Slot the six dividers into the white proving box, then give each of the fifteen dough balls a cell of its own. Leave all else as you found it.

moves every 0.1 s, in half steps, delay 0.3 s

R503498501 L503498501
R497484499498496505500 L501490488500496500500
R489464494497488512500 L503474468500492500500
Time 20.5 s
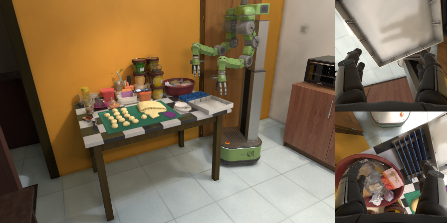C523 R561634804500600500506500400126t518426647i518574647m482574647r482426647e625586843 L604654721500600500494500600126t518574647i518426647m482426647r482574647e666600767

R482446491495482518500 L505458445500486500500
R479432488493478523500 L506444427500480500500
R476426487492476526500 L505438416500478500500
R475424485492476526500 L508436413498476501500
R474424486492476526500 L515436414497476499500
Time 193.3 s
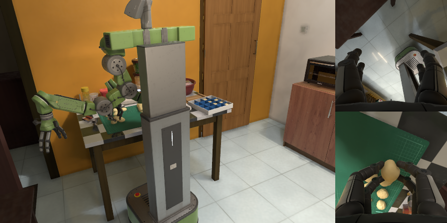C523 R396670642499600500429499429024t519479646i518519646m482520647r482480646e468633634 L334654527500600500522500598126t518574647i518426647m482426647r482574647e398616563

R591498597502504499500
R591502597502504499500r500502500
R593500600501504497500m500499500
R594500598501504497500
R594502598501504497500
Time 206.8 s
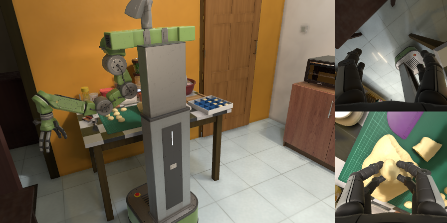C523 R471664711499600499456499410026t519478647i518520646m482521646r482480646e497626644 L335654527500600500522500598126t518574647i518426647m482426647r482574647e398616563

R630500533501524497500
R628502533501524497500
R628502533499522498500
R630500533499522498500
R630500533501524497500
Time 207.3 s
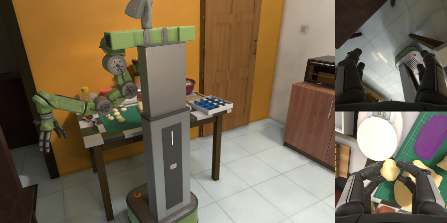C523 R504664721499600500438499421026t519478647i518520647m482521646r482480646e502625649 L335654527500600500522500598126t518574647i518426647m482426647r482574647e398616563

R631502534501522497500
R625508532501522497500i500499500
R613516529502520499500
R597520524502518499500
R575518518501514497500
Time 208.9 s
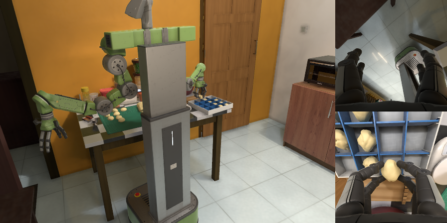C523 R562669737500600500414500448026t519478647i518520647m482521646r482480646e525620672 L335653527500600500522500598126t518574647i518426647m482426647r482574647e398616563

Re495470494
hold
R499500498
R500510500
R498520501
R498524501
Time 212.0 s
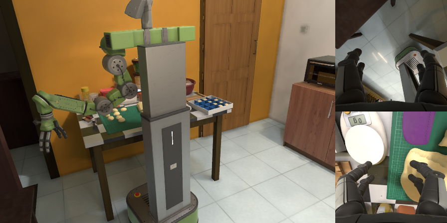C523 R493664718501600500414501449084t519450647i518550647m482550646r482450646e501627647 L335654527500600500522500598126t518574647i518426647m482426647r482574647e398616563

R382502449
R385500443
R390500434
R394500428
R397500424
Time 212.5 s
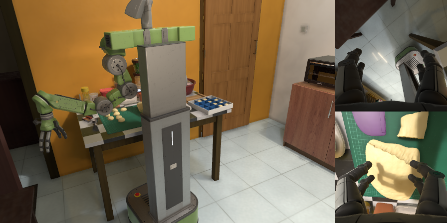C523 R461664707501600500414501449084t519450647i518550647m482550646r482450646e495629643 L335654527500600500522500598126t518574647i518426647m482426647r482574647e398616563

R399500424
R398502422
R398504422
R399514424
R401524425
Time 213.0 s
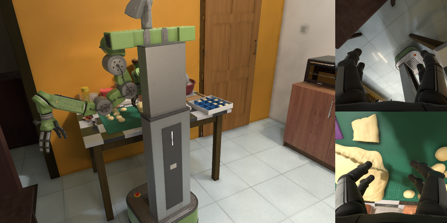C523 R433664687501600501414501449084t519450647i518550647m482550646r482450646e489630642 L335654527500600500522500598126t518574647i518426647m482426647r482574647e398616563

R408528430
R421526439
R441520454
R460514466
R480508481
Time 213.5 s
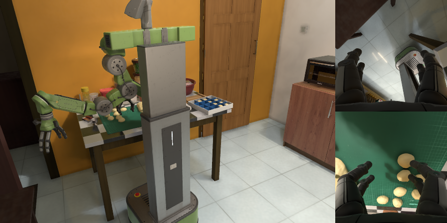C523 R407670668501600500414501449084t519450647i518550647m482550646r482450646e475633641 L334654527500600500522500598126t518574647i518426647m482426647r482574647e398616563

hold
R500498500
hold
R502502499t500503500i500497500m500497500r500503500
R502516499500502500500t500509500i500492500m500491500r500509500
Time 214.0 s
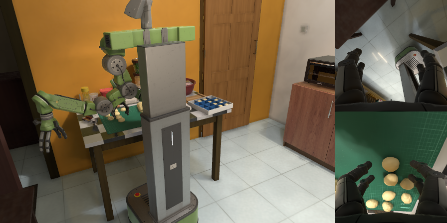C523 R399673662500600500414500449084t519450647i518550647m482550646r482450646e469633640 L335654527500600500522500598126t518574647i518426647m482426647r482574647e398616563

R503530501t500512500i500488500m500487500r500512500
R503538501i500488500m500488500r500512500
R503538501t500506500i500488500m500488500r500512500
R502530499t500507500i500488500m500488500r500512500
R504520498t500511500i500488500m500488500r500512500
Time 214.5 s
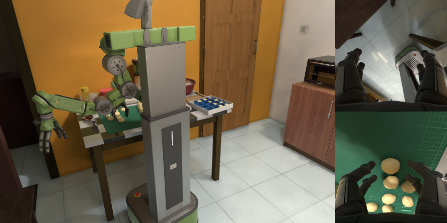C523 R399677662500600500414500450066t519459647i518542647m482541646r482458646e470634640 L335654527500600500522500598126t518574647i518426647m482426647r482574647e398616563

R504510498t500512500i500489500m500490500r500511500
Rt500508500i500495500m500495500r500505500
R503500501t500506500i500496500m500496500r500505500
Rt500504499i500495499m500495499r500505499
Rt500505498i500493498m500493498r500506498
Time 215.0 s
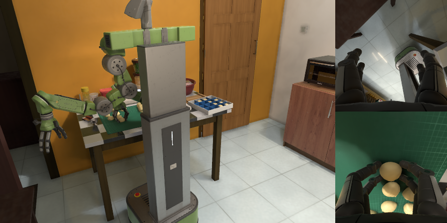C523 R399683662500600500414500450036t519473647i518525647m482526647r482474647e471636640 L335654527500600500522500598126t518574647i518426647m482426647r482574647e398616563

Ri500493498r500506498
Rr500505499
hold
Rt500502500
R502496499m500496500
R502480499
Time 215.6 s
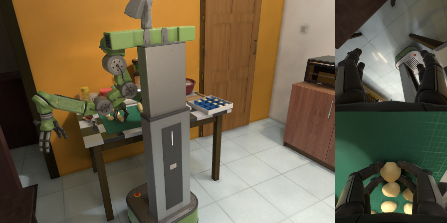C523 R399684662500600500414500450026t519478646i518520646m482521646r482479646e471636640 L335654527500600500522500598126t518574647i518426647m482426647r482574647e398616563

R503462501
R509448505t500503499m500496499r500504499
R521442512t500502500i500497500m500497499r500503500
R546442532i500498500m500498499r500502500
R569446550t500501500i500499500m500499500r500501500
R587460563
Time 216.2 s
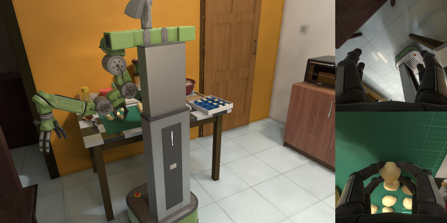C523 R400677663500600500414500450025t519478646i518520646m482520646r482479646e471635640 L335654527500600500522500598126t518574647i518426647m482426647r482574647e398616563

R596474570i500499500
R602486574
R603496576i500499500m500499500r500501500
R603500576501498497500
R603500576
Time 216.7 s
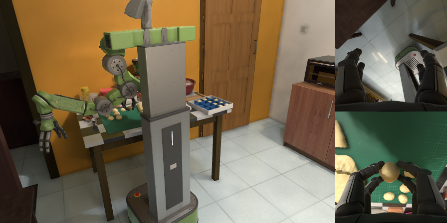C523 R417665676499600500414499450025t519479646i518520646m482521646r482479646e481630642 L335654527500600500522500598126t518574647i518426647m482426647r482574647e398616563

R604502573i500499500r500501500
R606502572
R610500570
R612500565
R616502554
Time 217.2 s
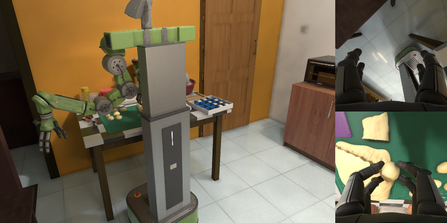C523 R444664696499600499414499449026t519479646i518520646m482521647r482479647e492629642 L335654527500600500522500598126t518574647i518426647m482426647r482574647e398616563

R619500547
R623500538
R626500530
R626502521
R628502514
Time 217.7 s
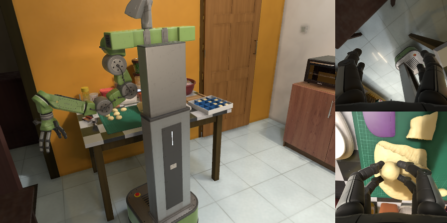C523 R474664712499600499414499449026t519479646i518521646m482521647r482479647e497627644 L335654527500600500522500598126t518574647i518426647m482426647r482574647e398616563

R628502509
R629500508
R628500509
R628500509
R629502508
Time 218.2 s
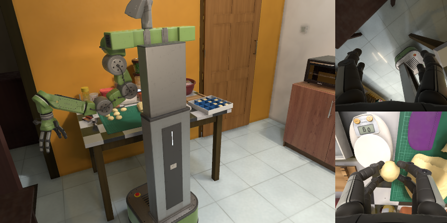C523 R507664718499600500414499449026t519479646i518521646m482521647r482479647e503625645 L335654527500600500522500598126t518574647i518426647m482426647r482574647e398616563

R628502509
R628506509
R625510508
R611516506501498497500
R595520505
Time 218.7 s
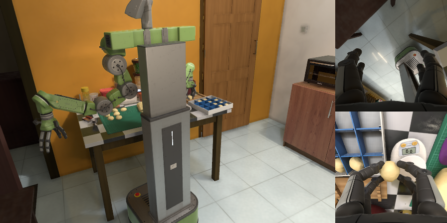C523 R540664720499600500414499449026t519479646i518520646m482521647r482479647e512623653 L335654527500600500522500598126t518574647i518426647m482426647r482574647e398616563

R572518504
R550514503
R526508503
R509502500
hold
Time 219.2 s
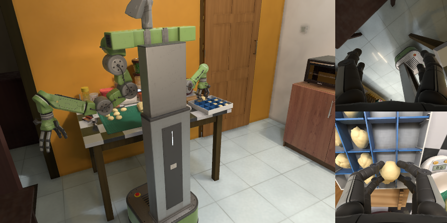C523 R567668722499600499415499448026t519479646i518520646m482521647r482479647e524621661 L335653527500600500522500598126t518574647i518426647m482426647r482574647e398616563

hold
R499510498
R499522498
R497526499
R500522500
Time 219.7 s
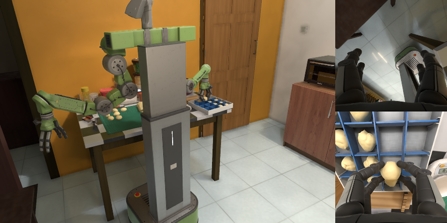C523 R571669723500600500415500448026t519479646i518520646m482521647r482479647e525621662 L335653527500600500522500598126t518574647i518426647m482426647r482574647e398616563

R500520500
R500514500
R499508498
hold
hold
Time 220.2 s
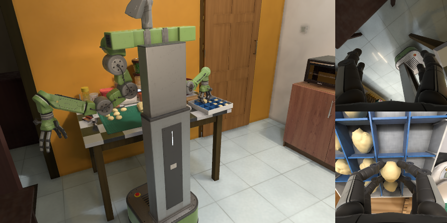C523 R570675723500600500414500448026t519479646i518520646m482521647r482479647e525623662 L335653527500600500522500598126t518574647i518426647m482426647r482574647e398616563

hold
R502490499t500498500i500502500m500502500r500498500
R500478500t500487501i500513501m500513501r500487501
R490460498t500475501i500525501m500525501r500475501
R472450497500496500500t500474500i500527500m500527500r500473500
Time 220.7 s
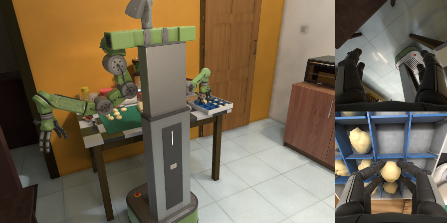C523 R570676723500600500415500448026t519479646i518520646m482521647r482479647e525624661 L335653527500600500522500598126t518574647i518426647m482426647r482574647e398616563

R434454495500492500500i500520499r500481499
R397466492499488503500
R376482489499486503500
R370494490498486501500
R367500489498486501500
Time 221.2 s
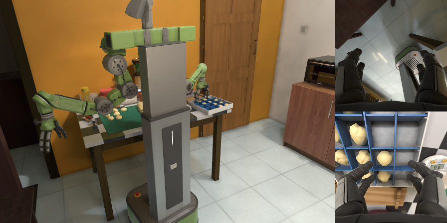C523 R561666722501600500417501445081t519451647i518548647m482548647r482452647e521621660 L335653527500600500522500598126t518574647i518426647m482426647r482574647e398616563

R368502491499486503500
R368502491499484503500
R370502490499484503500
R370502490499486503500
R367502489499486503500
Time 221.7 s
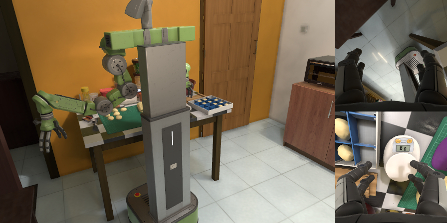C523 R525664719501600500425501434084t519450647i518550647m482550647r482450647e507624649 L335654527500600500522500598126t518574647i518426647m482426647r482574647e398616563

R367502484499486503500
R368502482499486503500
R371502474499486503500
R373500464499484503500
R375500454499484503500
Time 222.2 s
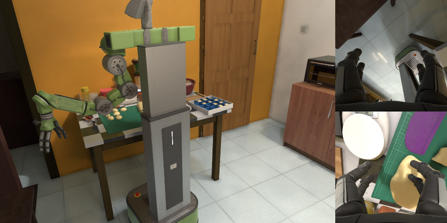C523 R490664716501600500434501425084t519450647i518550647m482550647r482450647e500625644 L335654527500600500522500598126t518574647i518426647m482426647r482574647e398616563

R378502451501486502500
R378502446499486503500
R380500445499486503500
R380500445499486503500
R382500445499486503500
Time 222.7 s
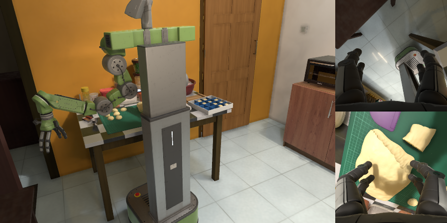C523 R457665705501600500445501417084t519450647i518550647m482550647r482450647e495627643 L335654527500600500522500598126t518574647i518426647m482426647r482574647e398616563

R381500443499484503500
R381502443499484503500
R384512444499486503500
R387524446499486503500
R393528450499486503500
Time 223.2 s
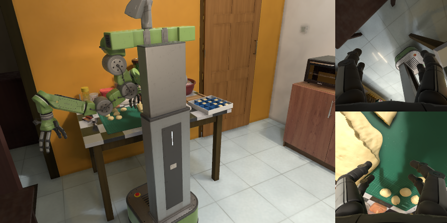C523 R424665690501600500457501410084t519450647i518550647m482550647r482450647e483627645 L335654527500600500522500598126t518574647i518426647m482426647r482574647e398616563

R407528455499488503500
R429522465499492503500
R452516476499494503500
R476508487
hold
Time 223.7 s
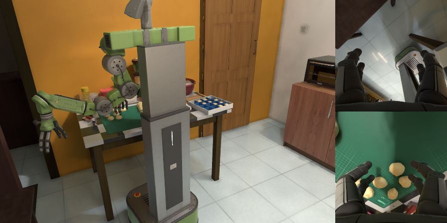C523 R397671677501600500468500405084t519450647i518550647m482550647r482450647e466627647 L334654527500600500522500598126t518574647i518426647m482426647r482574647e398616563

R502498499
R503498501501500502500
R501502502t500505500i500497500m500498500r500502500
R501516502t500510500i500491500m500492500r500508500
R503528503t500513500i500488500m500489500r500512500
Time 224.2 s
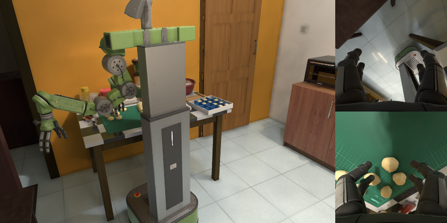C523 R392673675500600500470500405084t519450647i518550647m482550647r482450647e461626647 L335654527500600500522500598126t518574647i518426647m482426647r482574647e398616563

R503538503t500509500i500488500m500489500r500512500
R503538501t500506500i500488500m500488500r500512500
R504532500t500508500i500488500m500488500r500512500
R504520500t500511500i500488500m500488500r500512500
R502510499t500512500i500488500m500487500r500512500
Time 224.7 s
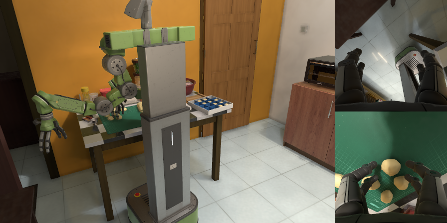C523 R392679676500600500470500405060t519462647i518538647m482539647r482461647e462628647 L335654527500600500522500598126t518574647i518426647m482426647r482574647e398616563

Ri500497500m500493500r500507500
R502500499t500504499i500494498m500493498r500507498
Rt500504499i500493498m500493498r500507498
Ri500493499m500493498
hold
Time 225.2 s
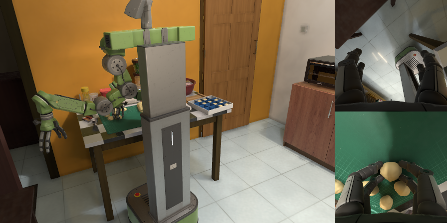C523 R392683675500600500470500405033t519476647i518525647m482525647r482476647e463629646 L335654527500600500522500598126t518574647i518426647m482426647r482574647e398616563

hold
Rt500502499i500497499m500496499
Ri500497499m500496499r500504499
R502494499
R502480499t500502500
R503462501
R513446505
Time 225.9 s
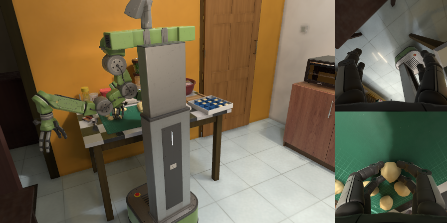C523 R392684675500600500470500405026t519478646i518520646m482521646r482480646e463629646 L335654527500600500522500598126t518574647i518426647m482426647r482574647e398616563

R527438512500502500500i500497500
R557438524500508500500t500502500m500496500
R586446537499512498500
R605462546499512498500i500497499m500496499r500504499
R617476552499514498500t500503499i500496499m500496499
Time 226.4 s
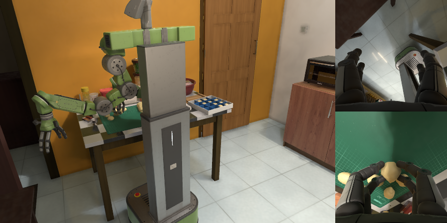C523 R395671677499600500468500405024t519479646i518519646m482520646r482480646e464628647 L334654527500600500522500598126t518574647i518426647m482426647r482574647e398616563

R620490555499514498500m500496499
R620498555501514497500
R620500555501514497500
R622500554499514498500r500504500
R622502554499514498500
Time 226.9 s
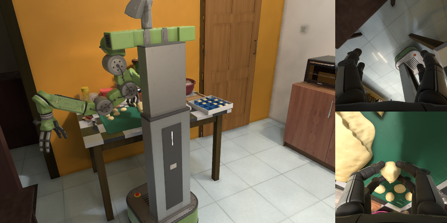C523 R424664691499600500457499410022t519480646i518518646m482519646r482481645e480628647 L335654527500600500522500598126t518574647i518426647m482426647r482574647e398616563

R622502554501514497500
R625500555501512497500m500496499
R624500553501514497500
R626502548501514497500m500497499
R629502540501514497500
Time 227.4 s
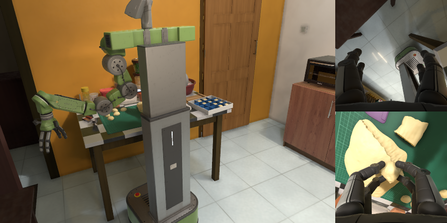C523 R455664705499600499446499416021t519480646i518517646m482518646r482482646e493628644 L335654527500600500522500598126t518574647i518426647m482426647r482574647e398616563

R630500528501514497500t500501500i500499500r500502499
R631500521501514497500m500498500
R633500511501512497500m500499500
R635500501499514498500i500499500r500501500
R635502492499514498500
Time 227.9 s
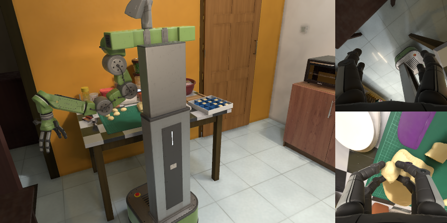C523 R488664716499600500436499423021t519480646i518517646m482518646r482482646e499626644 L335654527500600500522500598126t518574647i518426647m482426647r482574647e398616563

R633502487501514497500i500499500m500499500
R631500483501514497500i500499500r500501500
R633500483499514498500i500499500
R633500483499514498500t500500501i500499500
R633502483499514498500r500501500
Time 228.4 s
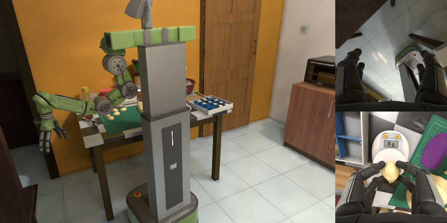C523 R523664715499600500427499432021t519480646i518518646m482518647r482482646e505625645 L335654527500600500522500598126t518574647i518426647m482426647r482574647e398616563

R633504483501514497500
R630508482501512497500t500501500
R616516484499512498500r500502500
R600522487499512498500
R576520489501508497500
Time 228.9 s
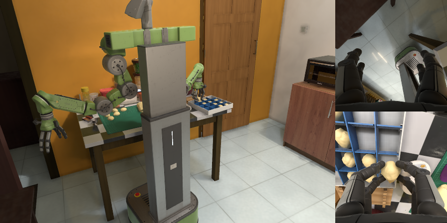C523 R558664711499600500419499442022t519480647i518518647m482519647r482481647e515623650 L335654527500600500522500598126t518574647i518426647m482426647r482574647e398616563

R553514491501506497500t500502499
R529508495r500502499
hold
hold
hold
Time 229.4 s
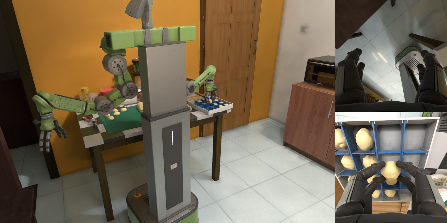C523 R579669709499600500414499448021t519480647i518518647m482519647r482482647e526623655 L335653527500600500522500598126t518574647i518426647m482426647r482574647e398616563

R499512498
R497526499
R498530501
R500526500
R499522498
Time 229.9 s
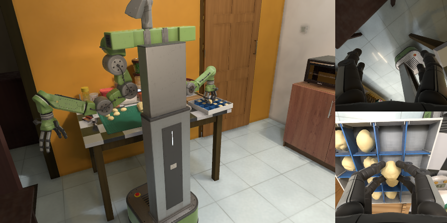C523 R579671708500600500414500448021t519481646i518518647m482519647r482482646e526623655 L335653527500600500522500598126t518574647i518426647m482426647r482574647e398616563

R499516498
R500508500
R502502499
Rm500498500
hold
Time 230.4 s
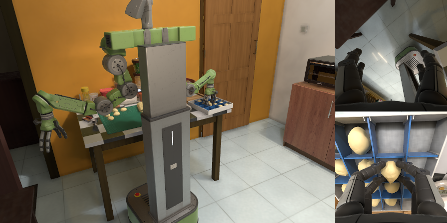C523 R579677709500600500414500448021t519481646i518518647m482518647r482482646e526626655 L335653527500600500522500598126t518574647i518426647m482426647r482574647e398616563

hold
R500494500t500497500i500503500m500503500r500497500
R500484500t500485501i500516501m500516501r500484501
R494468501t500473501i500528501m500528501r500472501
R483452501t500472500i500529500m500529500r500471500
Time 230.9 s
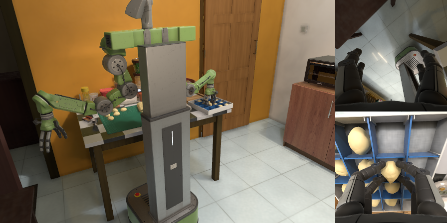C523 R579677709500600500414500448021t519481646i518518647m482518647r482482646e526626655 L335653527500600500522500598126t518574647i518426647m482426647r482574647e398616563

R453448504t500479499m500520499
R414456509t500491499
R385472514t500498500m500504499
R372488515
R371498516
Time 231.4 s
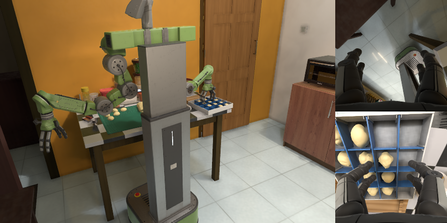C523 R572667709500600500414500448082t519449647i518548647m482548647r482452647e523624654 L335653527500600500522500598126t518574647i518426647m482426647r482574647e398616563

R369502517
R369502517
R371502516
R368502515
R369502512
